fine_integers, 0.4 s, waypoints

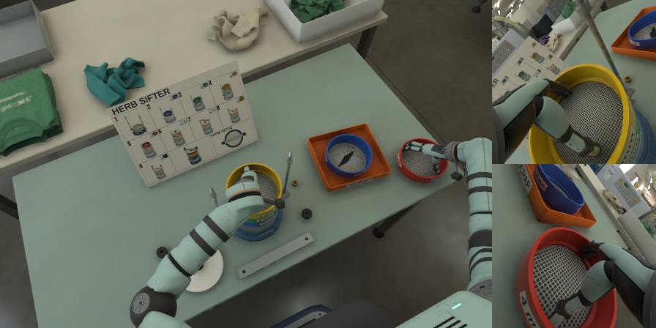R 444 -584 19, 0 0 -100, 94 34 0, 81, tips 12 -21 95, 18 108 91, 4 103 95. L 536 -2 177, -6 -7 -100, -94 34 3, 81, tips 13 11 102, 18 -92 102, 3 -96 101. Base. Camera 194 154 1062, 43 -18 -89, -43 -90 -3
44412,-58381,1889,-18038,-25720,-36,8060,1193,-2109,9515,1781,10828,9054,404,10285,9463,53616,-224,17734,17587,-24963,368,8060,1319,1126,10175,1755,-9212,10174,326,-9591,10112,0,0,0

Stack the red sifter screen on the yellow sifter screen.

44445,-58384,2166,-18039,-25723,-38,8060,1487,-4512,7219,1776,11323,8764,209,12505,7957,53645,-246,17960,17588,-24966,386,8060,1319,1826,9875,1812,-9694,10000,330,-9709,10057,-10,9,-1
